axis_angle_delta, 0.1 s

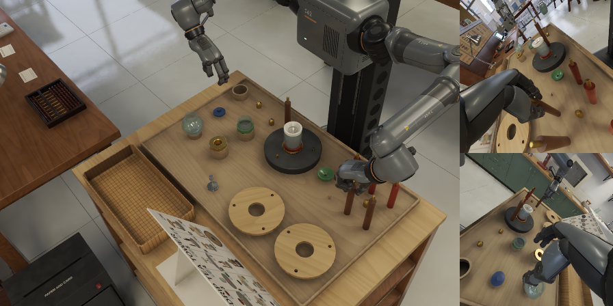R 520 -83 229, 0 -1 -100, -1 100 -1, 71, tips 16 3 123, 28 90 125, 6 90 124, -13 40 67. L 456 481 136, 0 0 -100, -25 97 0, 15, tips 17 -29 124, 25 -61 125, 6 -60 125, -13 -41 66. Base. Camera 1092 943 1173, -33 -57 -75, -81 58 -9

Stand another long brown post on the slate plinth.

right position: 0.0 0.0 0.0; gripper: 7.1; thumb: 0.0 0.0 0.0; index: 0.0 0.0 0.0; middle: 0.0 0.0 0.0; ring: 0.0 0.0 0.0
left position: 0.0 0.0 0.0; gripper: 1.0; thumb: 0.1 -0.8 -0.2; index: 0.0 0.4 -0.1; middle: 0.0 0.1 -0.1; ring: 0.0 0.0 0.0
base: 0.0 0.0 0.0
